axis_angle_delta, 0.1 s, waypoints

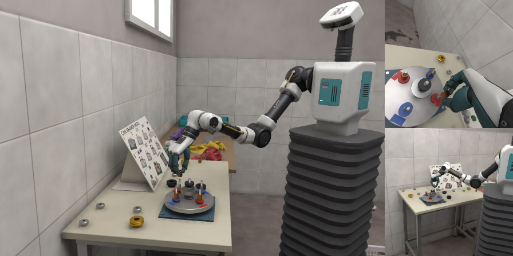R 612 -303 981, 0 0 -100, 100 1 0, 11, tips 15 32 124, 24 59 126, 6 57 125, -10 41 59, -21 40 53. Base. Camera 1269 578 1379, -62 -76 -20, -78 63 2

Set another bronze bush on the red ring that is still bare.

position: 0.1 0.0 -0.9; gripper: 0.0; thumb: 0.0 0.5 -0.1; index: -0.1 -0.4 -0.1; middle: 0.0 -0.2 0.0; ring: 0.0 0.0 0.0; little: 0.0 0.1 0.0
